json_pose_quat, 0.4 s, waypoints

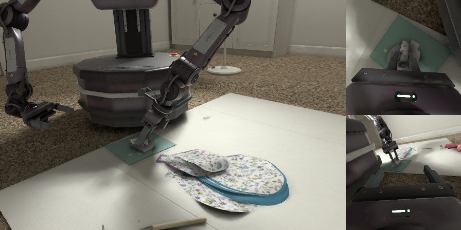R 300 -248 110, 40 91 -7, 91 -40 -11, 110. L 352 50 38, 0 -54 -84, -93 31 -20, 27. Camera 1169 144 449, -93 2 -37, 3 100 -3
{"right": {"position": [0.300, -0.248, 0.110], "rotation": [0.405, -0.632, -0.366, -0.550], "gripper": 0.110}, "left": {"position": [0.352, 0.050, 0.038], "rotation": [0.160, 0.538, -0.794, 0.233], "gripper": 0.027}}

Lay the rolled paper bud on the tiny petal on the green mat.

{"right": {"position": [0.300, -0.248, 0.111], "rotation": [0.405, -0.632, -0.367, -0.549]}, "left": {"rotation": [0.160, 0.540, -0.793, 0.233], "gripper": 0.048}}
